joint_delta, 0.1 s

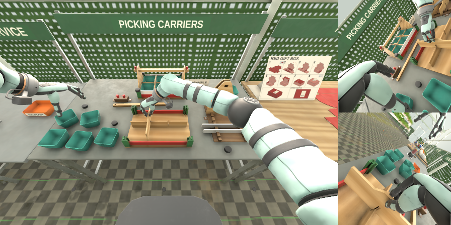R joints 83 19 -69 60 125 -65 -28, 521 108 124, -4 7 -100, -4 100 7, 2, tips 13 32 105, 17 46 106, 3 46 105. L joints 54 109 -44 120 115 -56 28, 442 361 272, -1 0 -100, -94 34 1, 81, tips 13 10 103, 18 -89 104, 3 -90 105. Torso joints 254. Base. Head 0 42. Camera 136 2 578, 66 0 -75, 0 -100 0

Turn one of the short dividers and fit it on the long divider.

R495491502485501496486498t502512495i500493498m501496498 B500500500
